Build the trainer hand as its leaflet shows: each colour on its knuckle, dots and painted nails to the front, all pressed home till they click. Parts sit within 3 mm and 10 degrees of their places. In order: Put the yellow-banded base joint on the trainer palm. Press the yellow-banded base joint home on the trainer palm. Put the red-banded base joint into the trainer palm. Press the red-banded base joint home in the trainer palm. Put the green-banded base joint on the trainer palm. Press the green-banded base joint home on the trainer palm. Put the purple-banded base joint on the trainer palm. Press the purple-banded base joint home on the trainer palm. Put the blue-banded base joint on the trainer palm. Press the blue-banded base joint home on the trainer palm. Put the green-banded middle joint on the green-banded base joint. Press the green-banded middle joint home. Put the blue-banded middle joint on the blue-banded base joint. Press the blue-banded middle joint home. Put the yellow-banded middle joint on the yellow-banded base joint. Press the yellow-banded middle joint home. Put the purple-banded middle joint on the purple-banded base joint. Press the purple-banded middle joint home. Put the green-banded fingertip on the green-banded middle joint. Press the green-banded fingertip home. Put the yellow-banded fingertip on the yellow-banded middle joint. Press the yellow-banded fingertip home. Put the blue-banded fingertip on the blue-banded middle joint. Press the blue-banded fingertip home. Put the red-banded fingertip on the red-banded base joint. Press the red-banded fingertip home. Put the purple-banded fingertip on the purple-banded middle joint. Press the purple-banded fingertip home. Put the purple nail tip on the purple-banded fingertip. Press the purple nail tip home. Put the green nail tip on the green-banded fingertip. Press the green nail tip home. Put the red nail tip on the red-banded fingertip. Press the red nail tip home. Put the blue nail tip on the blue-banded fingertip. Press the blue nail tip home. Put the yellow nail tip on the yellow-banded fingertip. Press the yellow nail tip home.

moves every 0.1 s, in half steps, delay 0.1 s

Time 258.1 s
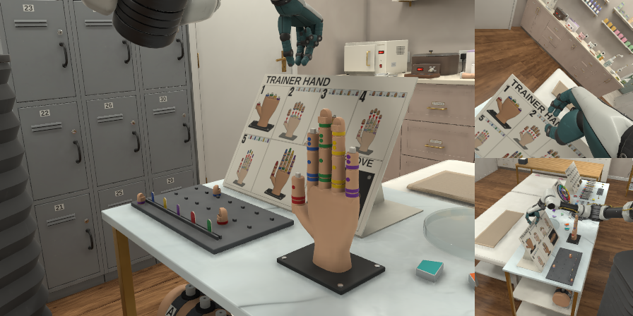C514 R536507504500600500569500572022t515528624i524565625m507565626r490540566l478539559e471482425

hold
hold
R483506497500490500500m500501500
R470520494498478498500
R459534490497460496500
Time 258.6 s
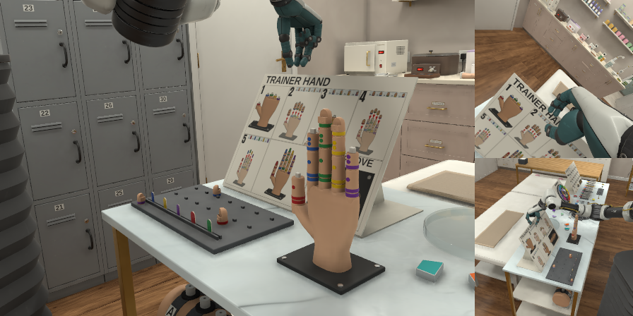C514 R534508504500600500567500575022t515528624i524565625m507565626r490540566l478539559e471481424

R453544489497446495500
R447554488499432494500
R445560489499426494500
R445562489499424494500
R445562489499424494500
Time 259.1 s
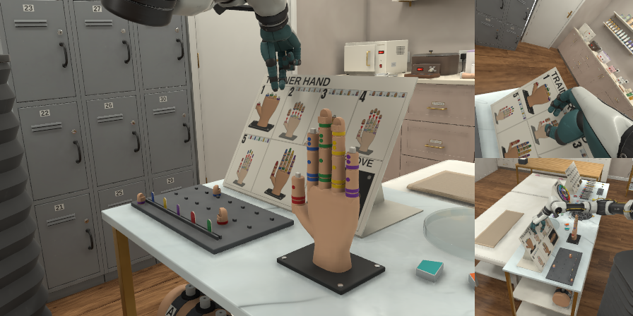C514 R523521501505600499522500598022t515528624i524565625m507566626r490540566l478539559e472476411

R445564489501424494500
R444564487501422494500
R444564487501424494500
R444564487503422493500
R444564487503422495500
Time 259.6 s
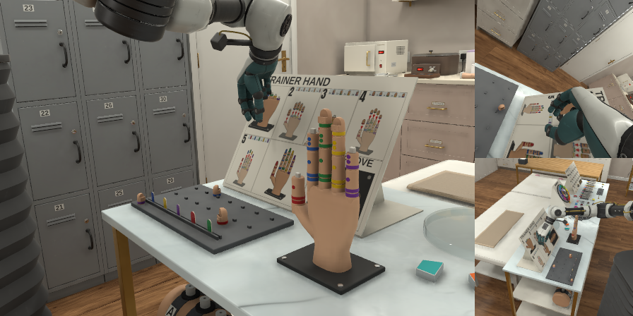C514 R510537498510599504459500591022t515528624i524565625m507566626r490540566l478539559e470480411

R446562486505422495500
R447562488505424495500
R446562486505424495500
R448562486505424495500
R449562488505424497500
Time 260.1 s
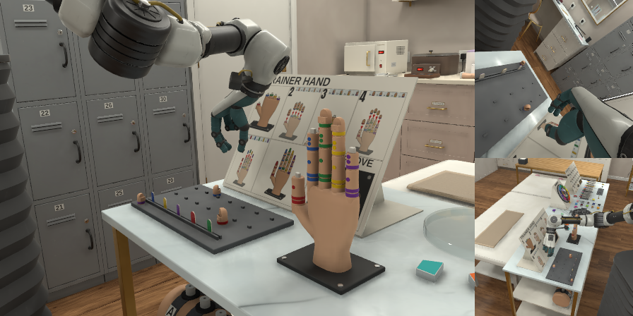C514 R497553495508599515412500548022t515528624i524565625m507566626r490540566l478539559e464492421

R455556491506432499500
R464548491504446499500
R476536493502464498500
R483528495500480498500
R489516498
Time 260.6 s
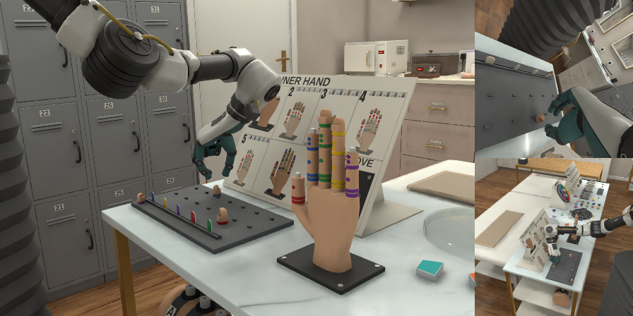C514 R489566493501598521400500504022t515528624i524565625m507566626r490540566l478539559e457501433

R493508497
R498500498500500500500
hold
hold
hold
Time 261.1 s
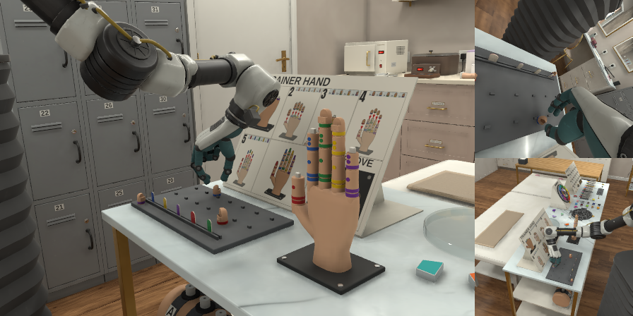C514 R488568493500598521400500502022t515528624i524565625m507566626r490540566l478539559e456502435

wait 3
R499508496500498500500
R501518496
R499526496500498500500
R500524498500498498500
R498518498
R498510498
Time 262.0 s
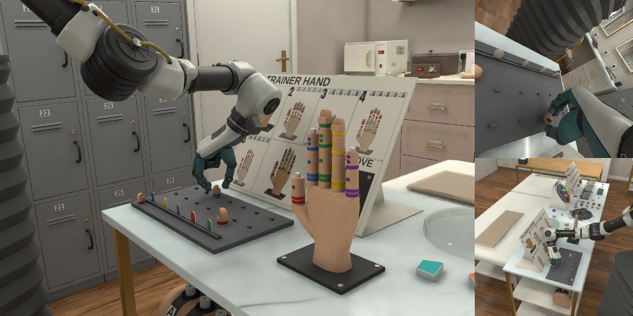C514 R488573492500598521400500500022t515528624i524565625m507566626r490540566l478539559e455502438

R498504498
hold
hold
hold
Rt500504500i500495500m500494499
hold
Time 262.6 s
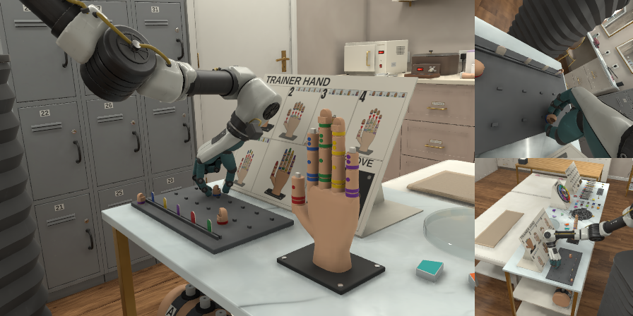C514 R488575492500598521400500500022t515528624i524565625m507566626r490540566l478539559e454503439

Rt500504500i500495500m500494500
Rt500504500i500494500m500496500
Rm500495500
Rt500501500i500499500m499499500
Rt501506498i499498498m499498498r500500499
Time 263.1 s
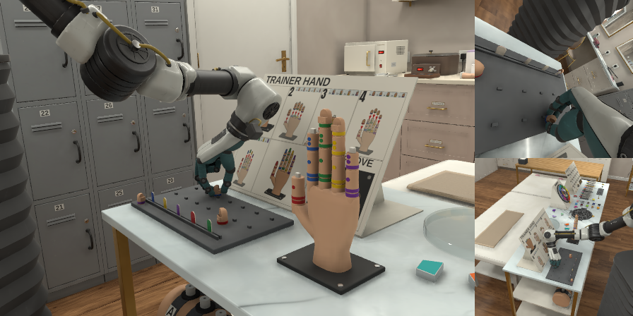C514 R488575492500598521400500500011t514532625i524558626m507558626r490540566l478539559e454503439

Rt502512496i499495497m499496497r500500497l501500497
Rt502514495i499493497m500494497
Rr500500497
Ri498493498r500500497l501500498
Rl500500498
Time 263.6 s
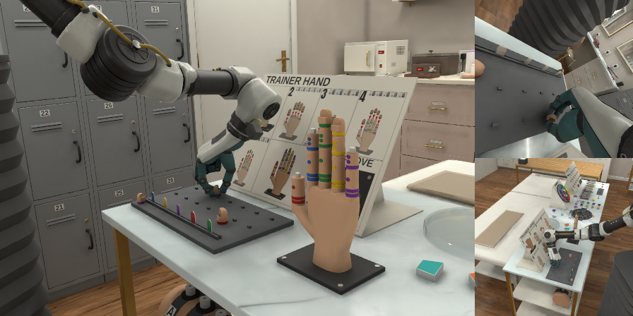C514 R488575492500598521400500500009t515534623i524559625m506558625r490540562l479539556e454503439

R498492500r500500497l500500498
R498486500r500500497l500500498
R498480498
R496476499r500501498l500501498
R498468498
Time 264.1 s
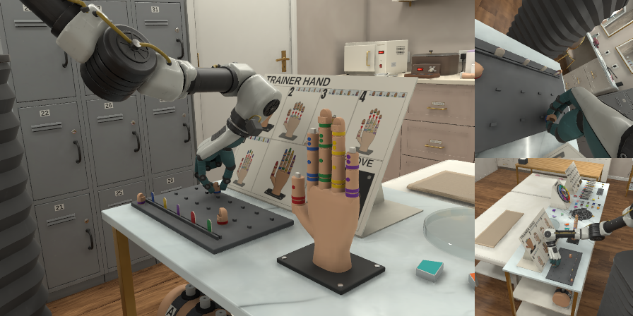C514 R488573492500598521400500500009t515534623i524559625m506558625r491540558l479540553e454502438

R498458498
R498450498t501512497r499501499l500501499
R498446498
R496456501
R496476501t501512496r500502499l500501499
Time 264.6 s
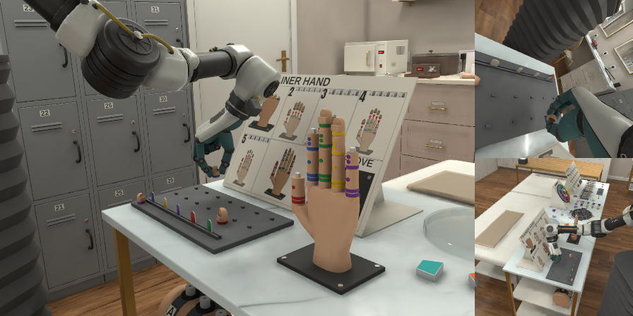C514 R488563492501598521400501500009t515534624i524559625m506558625r490541557l478541551e457501432

hold
hold
hold
hold
B500501497
B501503487
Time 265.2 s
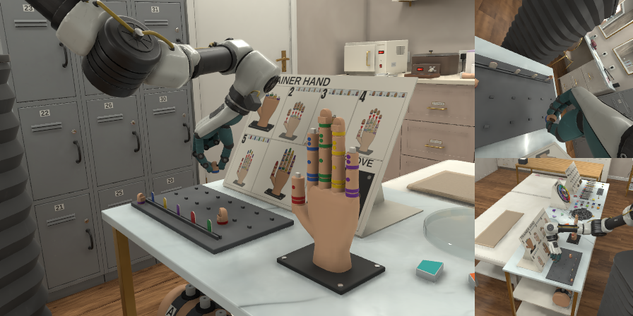C514 R488561492500598521400500500009t515534624i524559625m506558625r490543556l478542551e458500431

R498496498 B502505472
B503508457
B504511444
B505513435
B506514428
